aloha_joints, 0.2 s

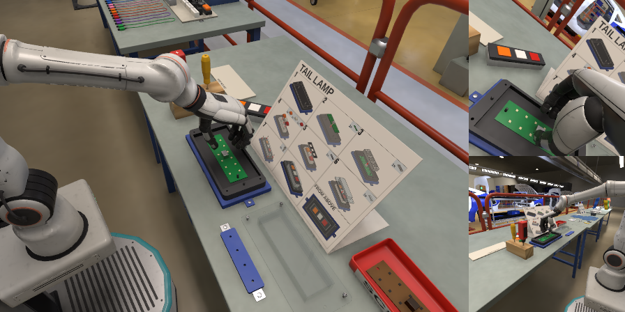R joints 18 -9 115 1 43 -29, 570 -119 933, 2 0 -100, 99 -13 2, 36, tips 21 38 177, 30 96 178, 5 95 178, -18 96 172, -39 99 155. Torso joints 322. Base. Camera 230 -675 1533, 39 58 -72, 83 -56 0
[0.322, -0.152, 2.002, 0.011, 0.754, -0.513, 0.27, 0.021, 0.038, 0.177, 0.030, 0.096, 0.178, 0.005, 0.095, 0.178, -0.018, 0.096, 0.172, -0.039, 0.099, 0.155, 0.322, 0.000, 0.000, 0.000]

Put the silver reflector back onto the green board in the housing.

[0.261, -0.107, 1.920, 0.039, 0.813, -0.606, 0.47, 0.021, 0.022, 0.177, 0.030, 0.111, 0.178, 0.005, 0.111, 0.178, -0.018, 0.111, 0.172, -0.039, 0.115, 0.155, 0.322, 0.000, 0.000, 0.000]
